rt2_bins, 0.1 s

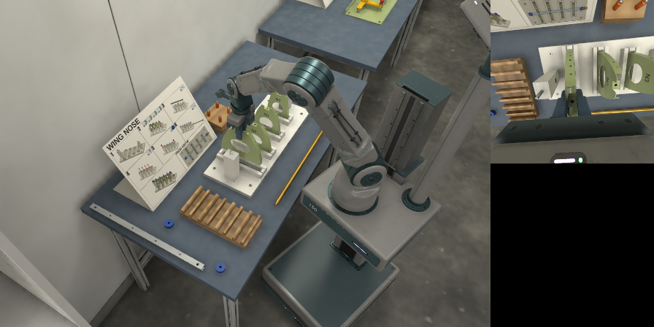R 193 -413 192, 0 0 -100, -95 -31 0, 16. Base. Camera 829 341 1255, -41 -47 -78, -75 66 0

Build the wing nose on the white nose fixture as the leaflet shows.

0 127 128 125 128 128 128 255 128 128 128
